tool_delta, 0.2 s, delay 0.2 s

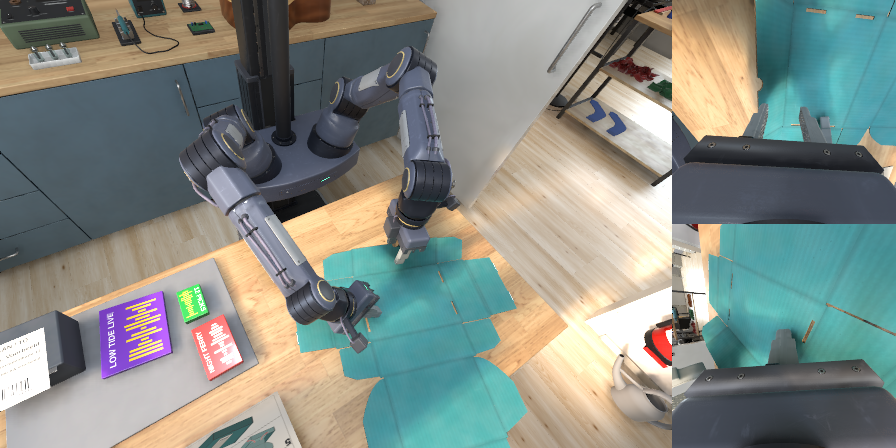R 163 697 239, 69 71 17, -55 66 -52, 0. L 202 610 358, 1 100 -4, 21 -5 -98, 44. Base. Camera 714, 8 82 57, 99 -10 0

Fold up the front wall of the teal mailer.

R493507509498498500500 L500499499499500500562 B500500500
